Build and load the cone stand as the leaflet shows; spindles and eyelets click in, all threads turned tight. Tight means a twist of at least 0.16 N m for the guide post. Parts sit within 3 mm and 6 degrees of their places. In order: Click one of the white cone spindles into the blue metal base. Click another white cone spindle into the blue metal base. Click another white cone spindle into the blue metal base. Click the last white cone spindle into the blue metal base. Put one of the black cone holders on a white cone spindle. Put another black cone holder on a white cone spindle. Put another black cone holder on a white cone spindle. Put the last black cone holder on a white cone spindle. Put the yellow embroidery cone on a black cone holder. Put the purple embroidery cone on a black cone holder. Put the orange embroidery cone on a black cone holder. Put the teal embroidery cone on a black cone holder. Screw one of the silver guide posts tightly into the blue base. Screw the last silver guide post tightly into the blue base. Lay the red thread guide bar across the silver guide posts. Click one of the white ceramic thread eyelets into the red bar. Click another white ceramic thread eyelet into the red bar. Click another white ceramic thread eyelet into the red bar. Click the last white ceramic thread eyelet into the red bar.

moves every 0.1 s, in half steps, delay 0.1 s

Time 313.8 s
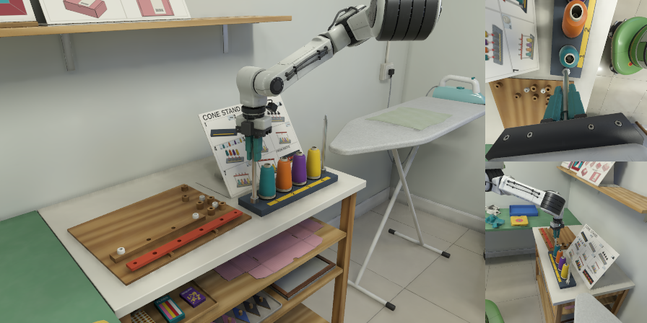C522 R507607517500600500574500433014e584518542

R502500500500604500500
R502500500500604500500
R500500500500606500500e518546488
R500500500500606500500
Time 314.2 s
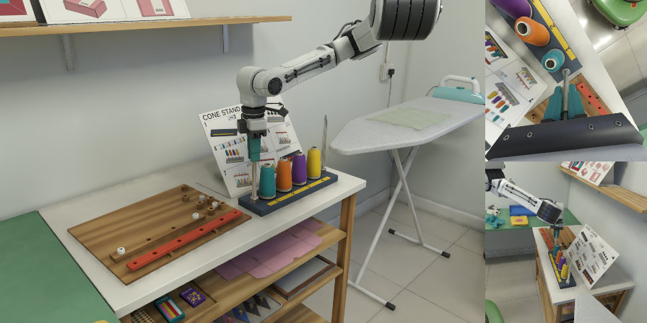C522 R508607517500600500508500400014e588527540

R500500500500604500500
R500500498500604502500
R500500500500606500500e514550480
R500500500500606500500
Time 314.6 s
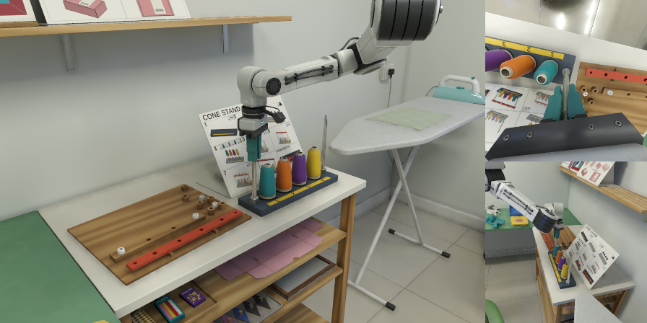C522 R508607517500600500446500416014e590535537

R500500500500598500500
R500500498500564500500
R500500500500528500500
hold
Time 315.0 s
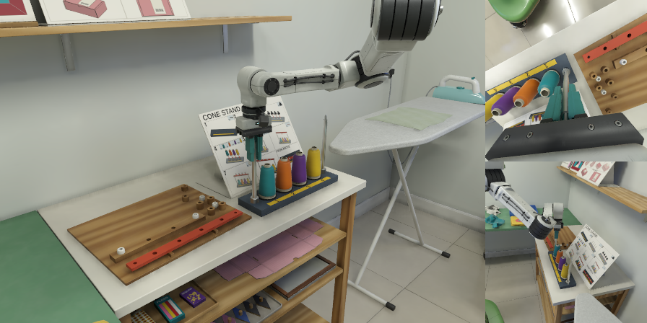C522 R508607517500600500410500457014e592545533

hold
R500500500500532500500e502510494
R500500500500566500500
R500500500500584500500
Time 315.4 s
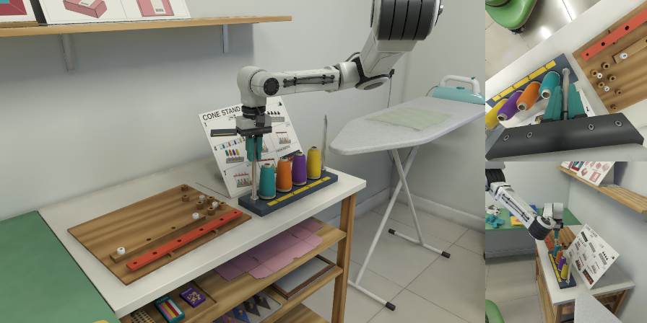C522 R507607517500600500402500479014e592547531

R502500500500584500500e504544474
R502500500500584500500
R500500500500580500500
R500500500500552500500
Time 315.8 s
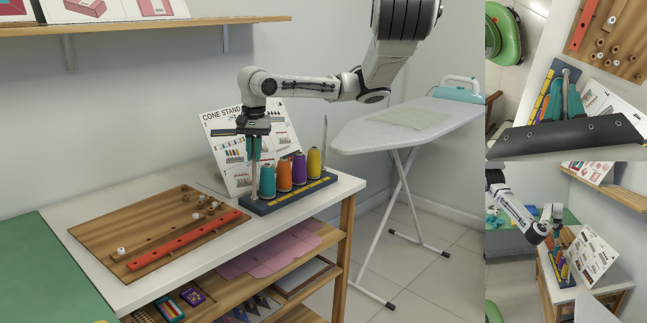C522 R508607517500600500407500536014e593557525

R500500500500522500500
Re500496502
hold
hold
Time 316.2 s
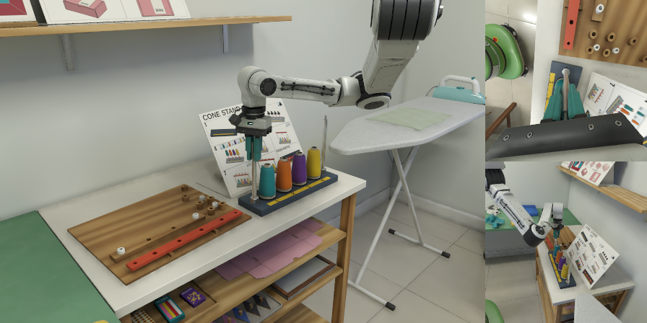C522 R507607517500600500411500545014e593558524

hold
R502500500500500500516
hold
hold
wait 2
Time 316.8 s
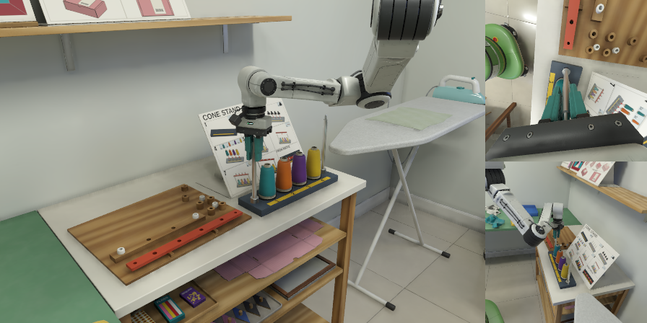C522 R508607517500600500411500545027e593557525

hold
R494498488500500500507
R484494468
R471492446500498500500
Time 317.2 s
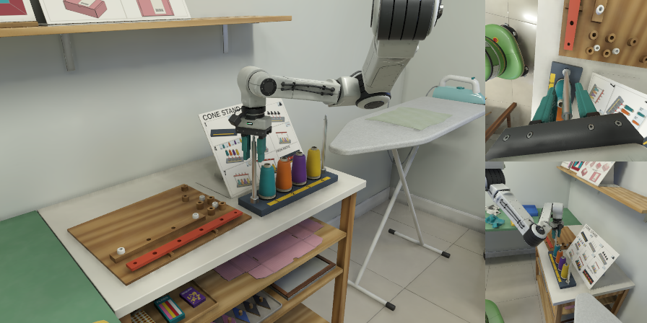C522 R507607516500600500411500545037e592558525

R463492429498492502500e452512499
R465494435496484502500
R477496456492472502500
R488500474490464504500
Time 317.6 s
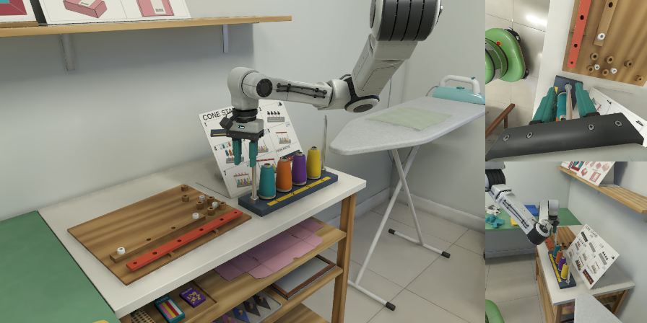C522 R500605502499600497406500535037e583560524

R492502482490462504500
R492504484488462502500
R492504486488462502500
R494506486488462502500e490484510
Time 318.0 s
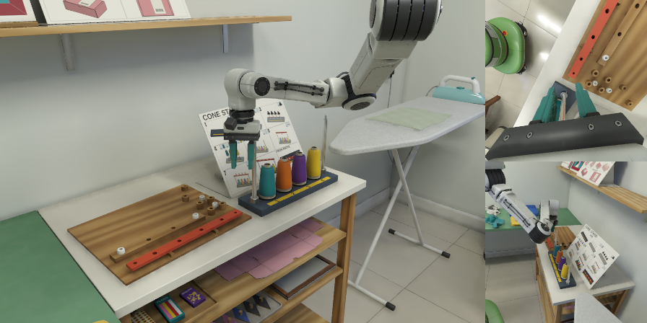C522 R498606499499599490401500511037e582558525

R496508484490462500500
R496510486490462498500
R496512488488464498500
R498510490488464498500
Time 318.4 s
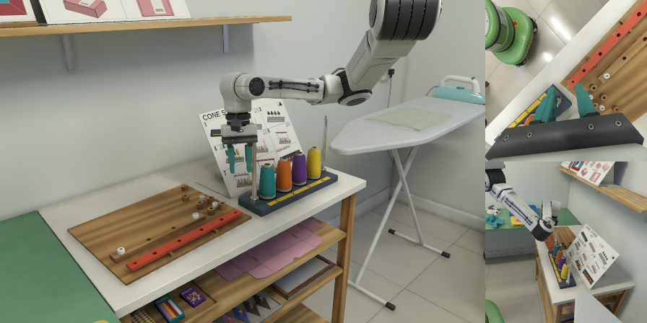C522 R497608496504598481402500481037e578555527

R500512490490462498500
R500514490490462496500
R500514492490462494500
R502514494490462494500
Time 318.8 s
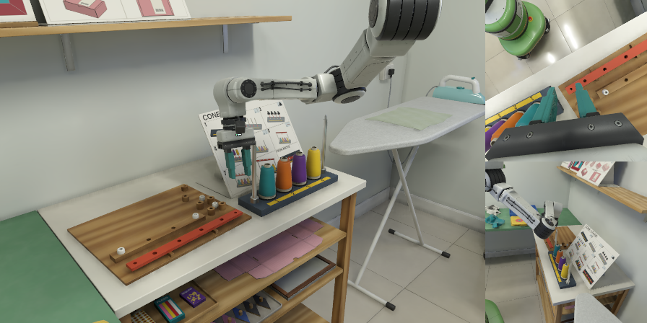C522 R497611494512596476411500455037e573553528

R504514496490462494500e472484508
R504514498490464494500
R504514498492464494500
R504516498492462494500
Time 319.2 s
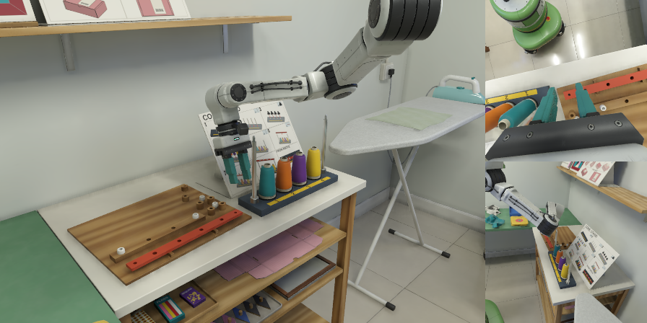C522 R498614493522594474424500435037e569551529

R504516500492462492500
R504514502494462490500
R506514502494462490500
R506514502494462492500
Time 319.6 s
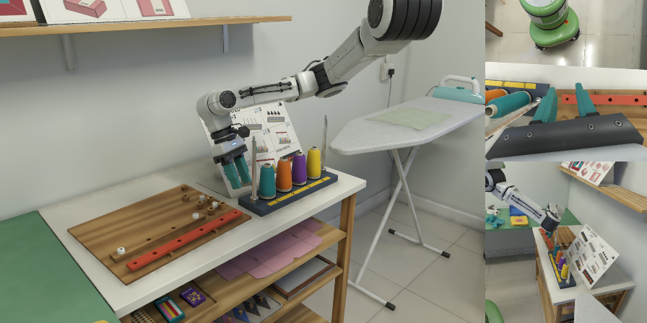C522 R499617493534591477444500417037e562550529

R506514504496462490500e460482499
R506514504496462490500e448462505
R504514506498464490500e448464503
R506514508498464490500e456480495
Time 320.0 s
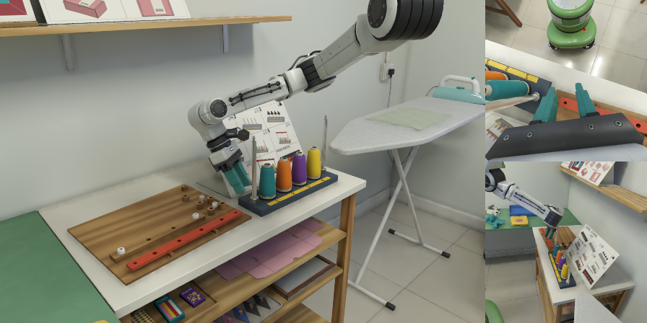C522 R500620494546588485469500405037e553546529

R506514508498462490500e460492489
R506514508498462488500e462494487
R506514508500462488500e454482489
R504512512500462490500e450470491
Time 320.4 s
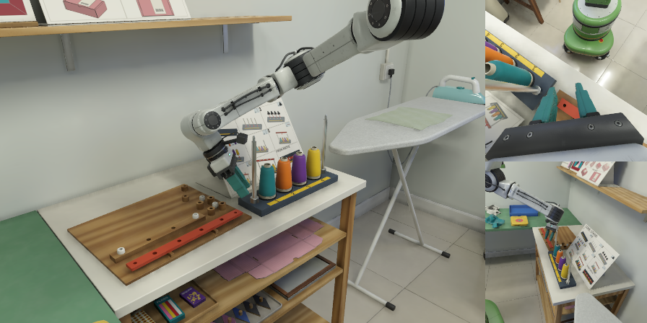C522 R501624496556583499499500400037e542542526

R504512514502462490500e456476489
R504512514502462490500e466490487
R506510514502462490500e470498484
R504508518504462490500
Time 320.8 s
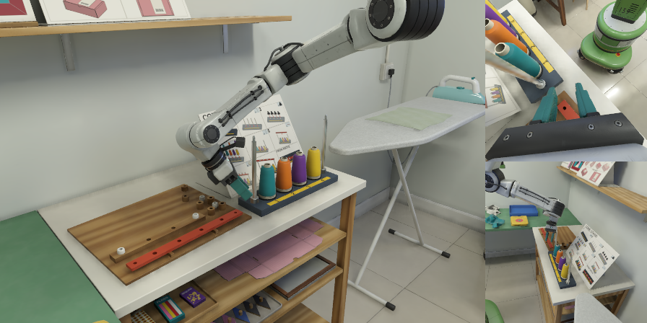C522 R502626499560578516526500404037e534538524

R504508518504462490500
R504508518504462490500
R504508520506464490500
R502508520506464490500
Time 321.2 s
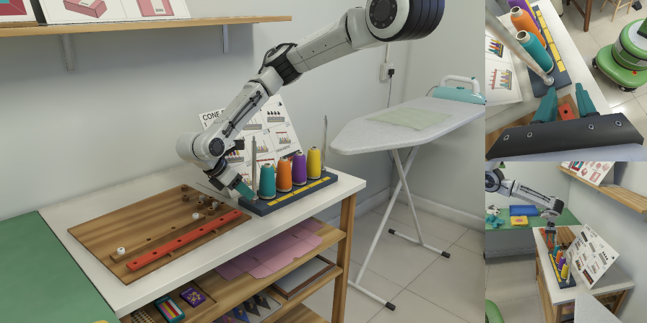C522 R503628503559573535551500414037e529538521

R502506520506462492500
R502504520508462492500
R502504520508464492500e480490490
R500504518508468494500
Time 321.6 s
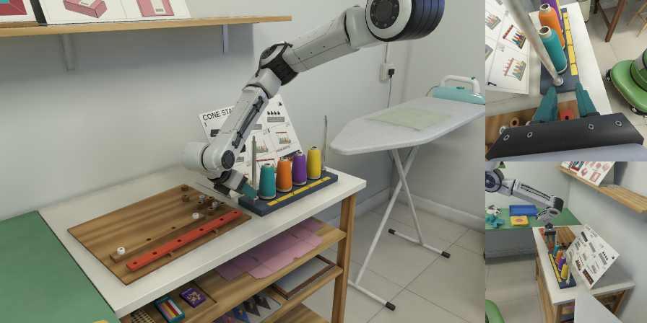C522 R503629507553568551570500428037e527537519

R502506520506474496500
R504508518504482496500
R504508516502490498500
R504506512
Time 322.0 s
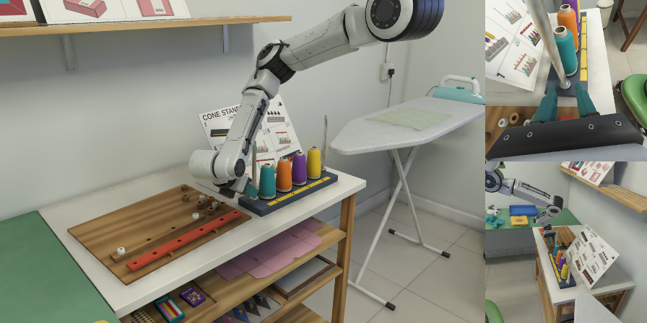C522 R504631511545564562581500441037e524536518

R504504508
hold
R502500502
hold
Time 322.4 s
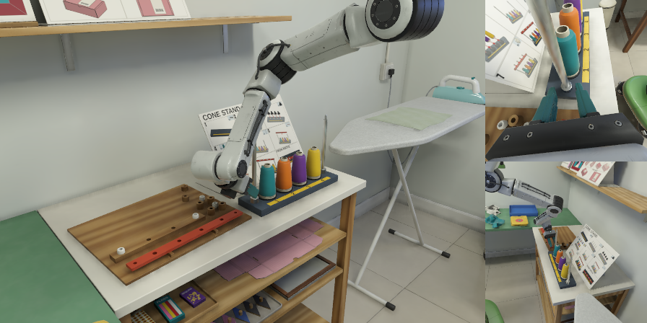C522 R504632512545564562581500441037e525536519

hold
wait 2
R508512512
R516526524
R520530528
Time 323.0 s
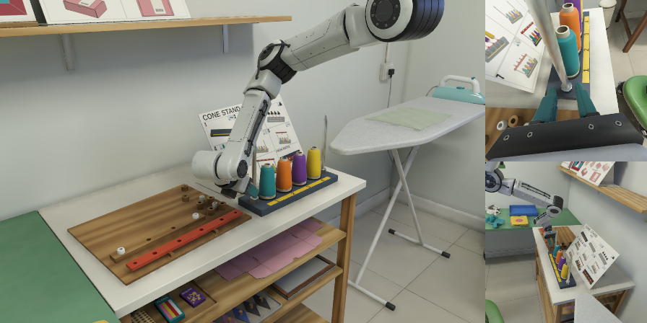C522 R505632513545564562581500441037e526537519

R518526526
R514520520
R510514514
R506508508
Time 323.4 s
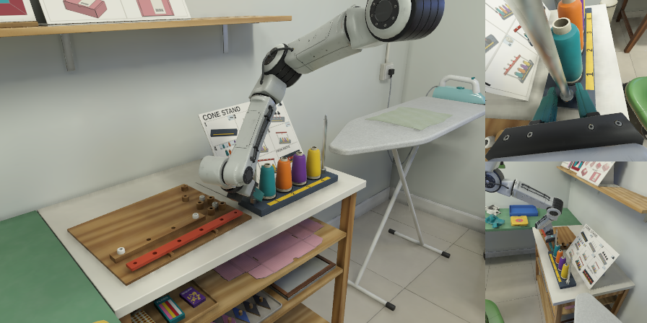C522 R509639519545564562581500441037e529539520

hold
hold
R500498500500500500464
hold
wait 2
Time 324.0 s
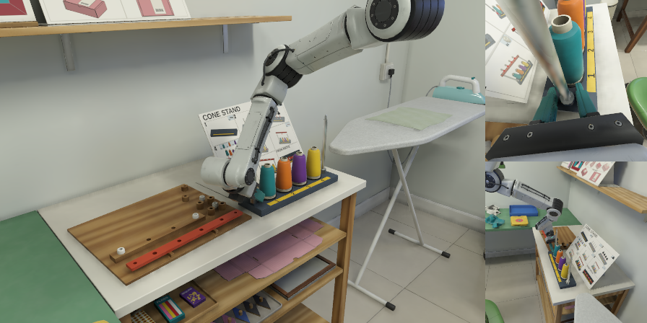C522 R509639519545564562581500441037e529539520

hold
hold
hold
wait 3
R500500498500506500500
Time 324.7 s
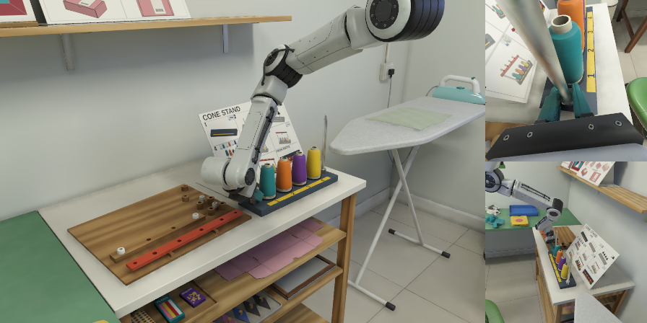C522 R509639519545564562581500441026e529539520

R500500498500514500500
R502500498500522500500
R502500498500526500500e500504496
R502500498500524500500
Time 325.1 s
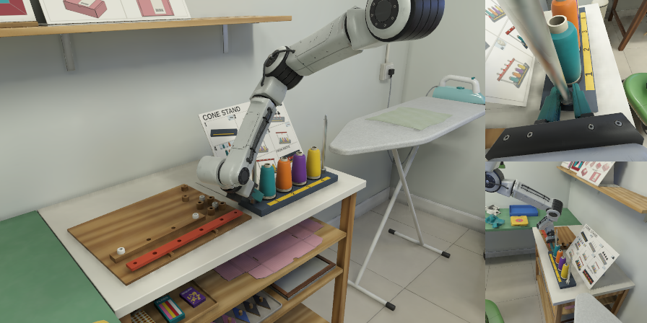C522 R509639519552564556573500432026e529541520

R502500498500520500500
R502500498500514500500
R500500500500510500500
hold
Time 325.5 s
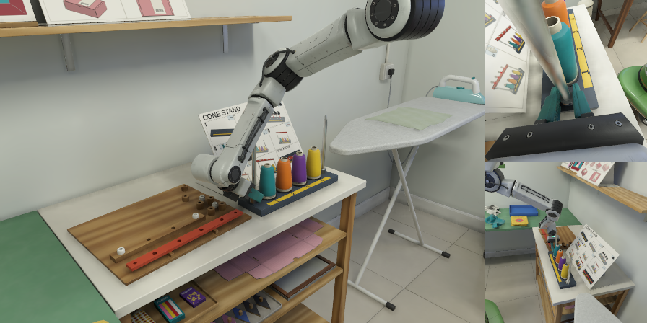C522 R510639519558564551566500425026e530541519

R500500500
R500500500500504502500
hold
hold
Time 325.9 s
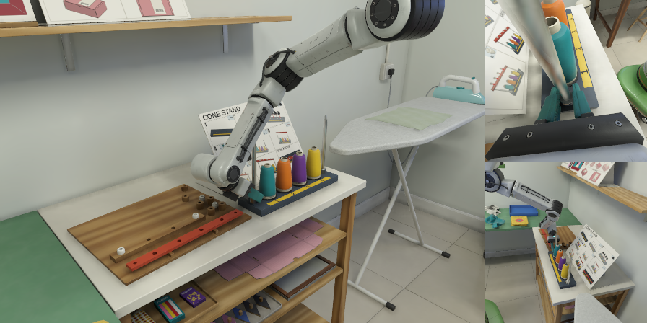C522 R510639519558564550565500424026e530542519

R500500500500502500510
hold
hold
hold
hold
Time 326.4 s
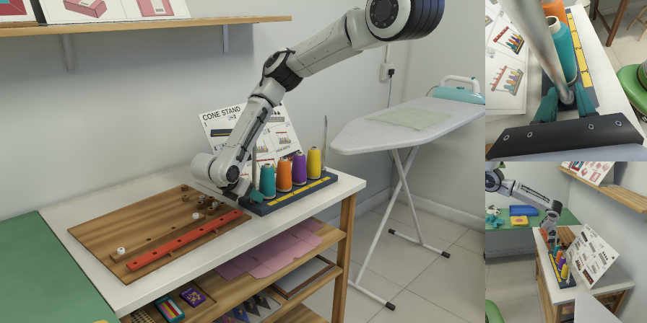C522 R510639519558564550565500424036e530542519

hold
R500496498
R490486490
R478476480500500500506
R466472473498500502500
R457476467496498506500
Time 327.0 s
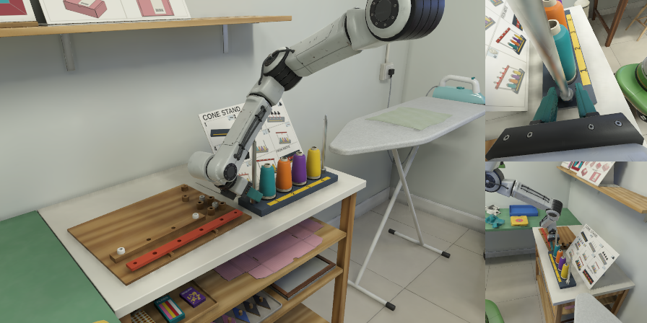C522 R507637517559564549565500424036e528541519

R451486463488498514500
R445494457482498520500e494486502
R439496453478498526500e498486506
R435498449476496528500e500490506
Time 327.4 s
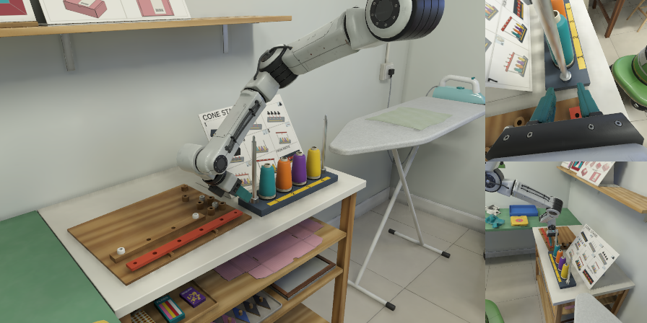C522 R496634508550575543566500425042e526538518

R437500447474496528500
R439500443474498528500
R443500439474498528500
R445502437474496528500
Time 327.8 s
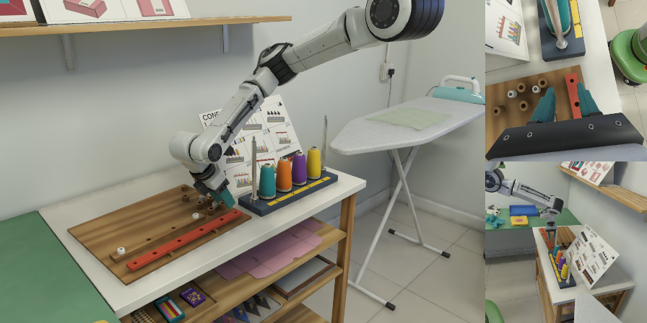C522 R485633498535588532567500426042e527538519

R447502435474496528500e510510502
R449502435474498526500
R449500439476498526500
R453500443478498524500
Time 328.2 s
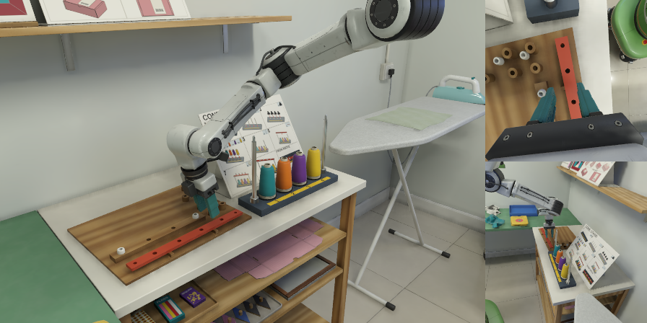C522 R474634484516598515569500427042e529540519

R459502449480498520500
R465504457484498516500
R476504470
R486504482e490502492
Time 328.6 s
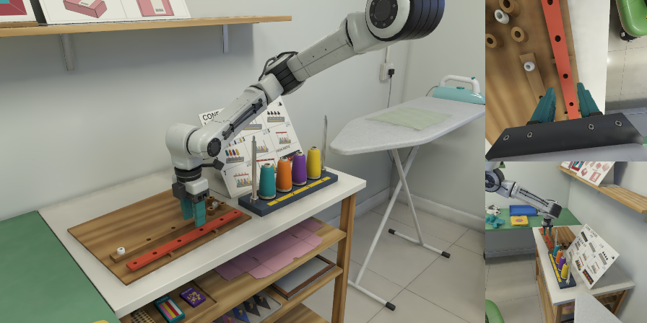C522 R464634473501600501570500428042e530545517

R494504492e492498496
R498502498e498498498
R498500498
hold
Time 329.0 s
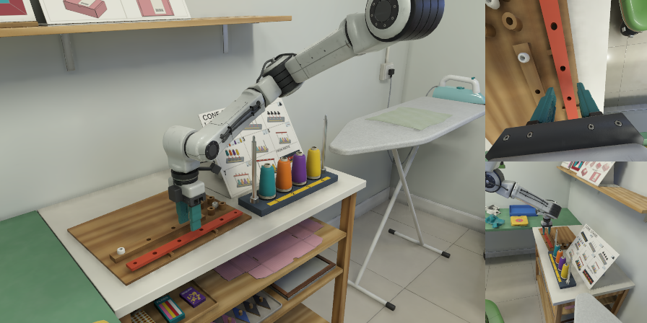C522 R463635471501600500570500428042e529545516

hold
hold
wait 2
R502514500
R502528500
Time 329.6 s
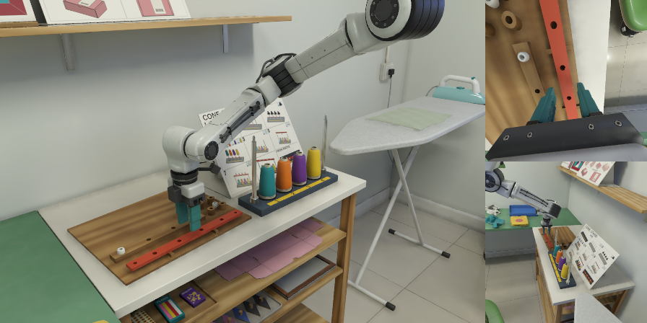C522 R463635471501600500570500429042e528546516

R502538500
R502540502498500502500
R502536500
R502530500500500500500
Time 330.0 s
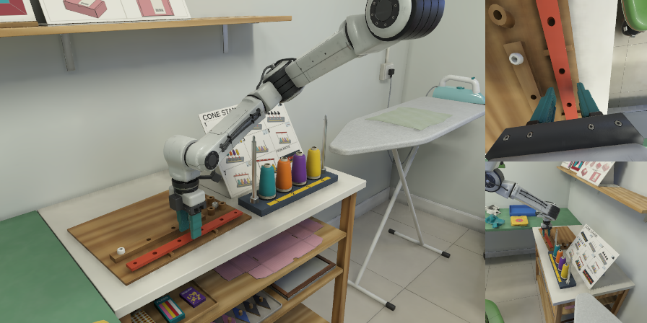C522 R463643471500600500570500429042e529550513

R500516500
hold
hold
R500500500500500500480
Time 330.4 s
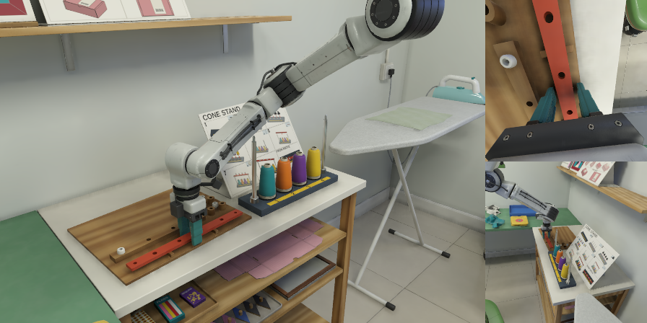C522 R463646471500600500570500429042e529551512

hold
hold
hold
hold
hold
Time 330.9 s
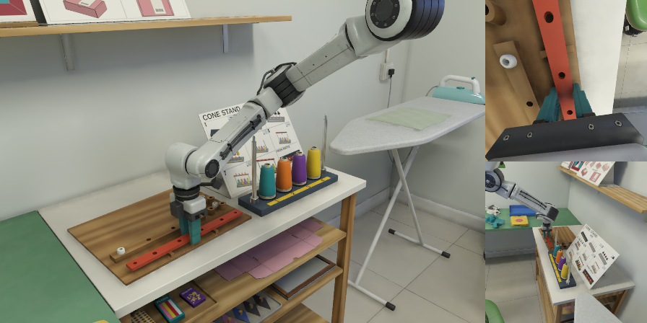C522 R463646471500600500570500429028e529551512

hold
hold
R500478500e498484512
R500454502e500472522
R500430514e506460532
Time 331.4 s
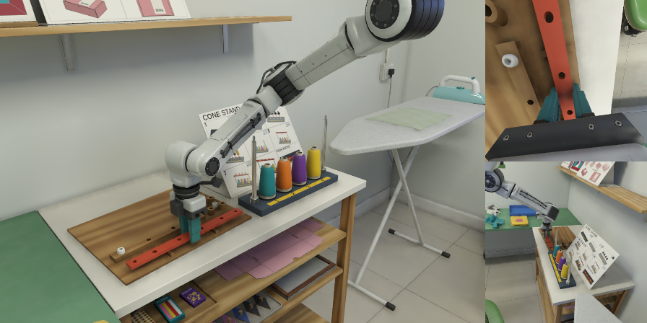C522 R463644471500600500570500429027e529550513

R502418528e513454538
R503414554e523446546
R503420576500502500500e531446548
R503428590e535446545
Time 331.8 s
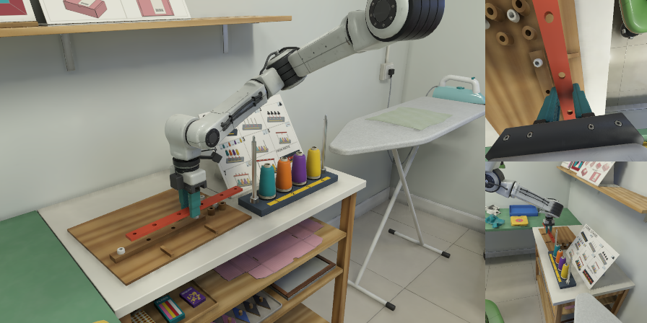C522 R463627479500600500570500429027e531541521

R505436594500502500500e537450541
R508440598e537454537
R510442600500502500500e541454535
R518444600e545456533
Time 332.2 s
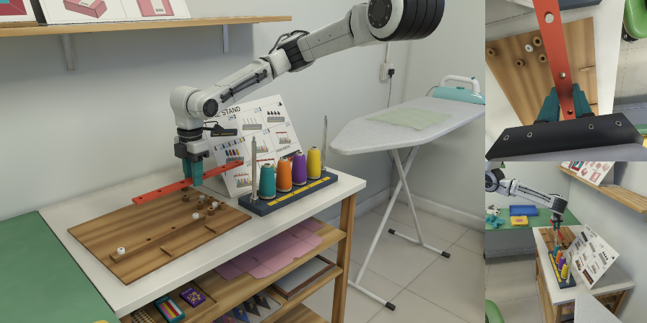C522 R464614499500600500569500428027e539531530

R526444598500502500500e548458531
R539446593e558458531
R547444589500502500500e564458529
R561448581e572460527
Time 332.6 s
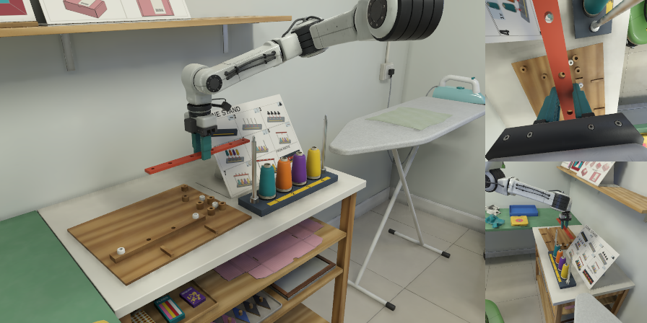C522 R470603519500600500568500427027e550522537

R571452575500504498500e576464523
R583454565e590462521
R591458557500502500500e592466515
R599464546500502500500e600470508
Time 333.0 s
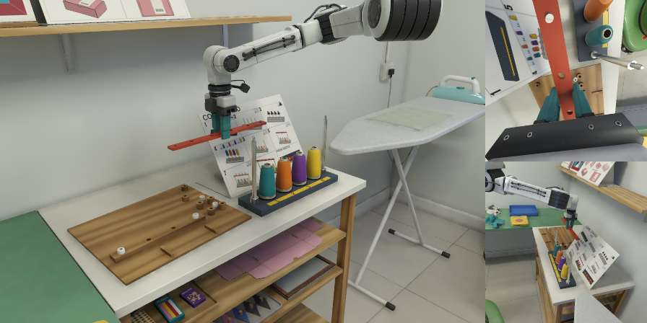C522 R486593534500600500567500426027e566514542

R603468538e604470502
R608476528e604472496
R610478522500502498500
R612484514
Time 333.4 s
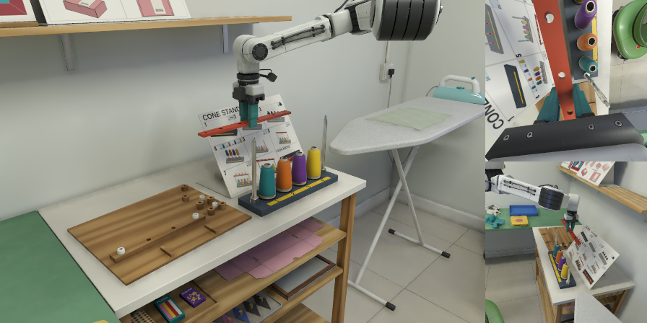C522 R507587542500600500566500425027e588508543

R608488508500502500500
R596494505
R582496503e576482473
R566502503
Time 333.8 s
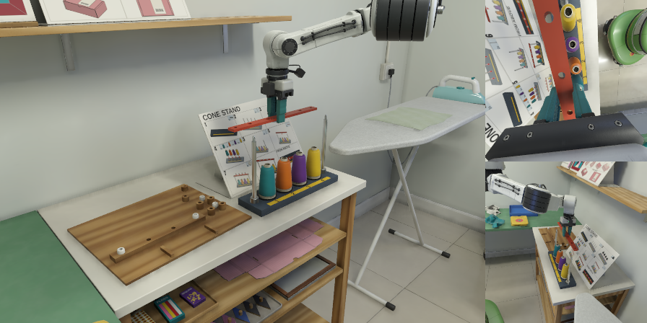C522 R530585544500600500565500424027e613503537

R554506503
R538510501
R522510500
R512506500
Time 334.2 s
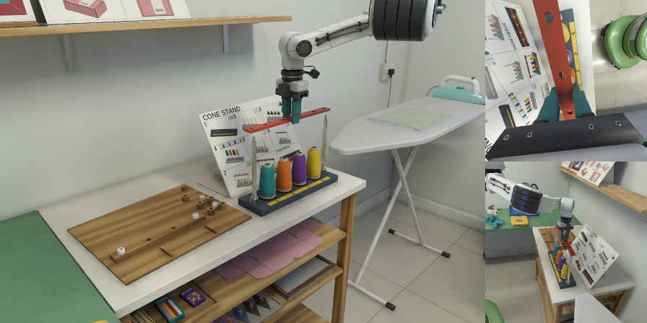C522 R538586544500600500565500424027e620503534

R506504502
hold
R502500500
hold
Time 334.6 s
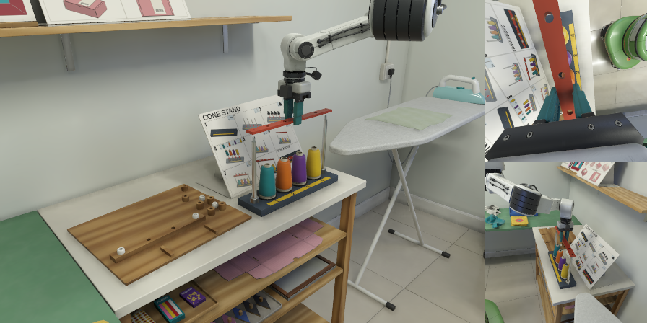C522 R540587545500600500565500424027e621504533

hold
hold
R498506500
R498514498
R500518498
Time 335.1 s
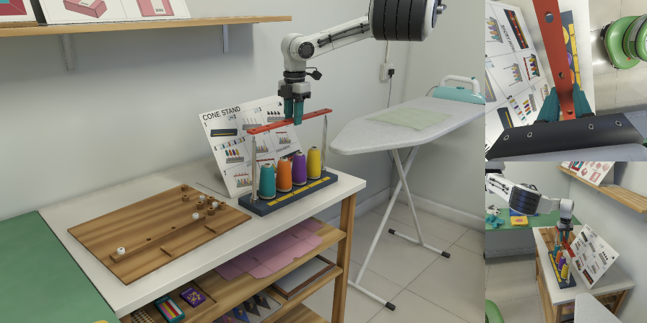C522 R540588545500600500565500424027e621504533

R500516500
R500516502
R500516500
R500516498500500500500
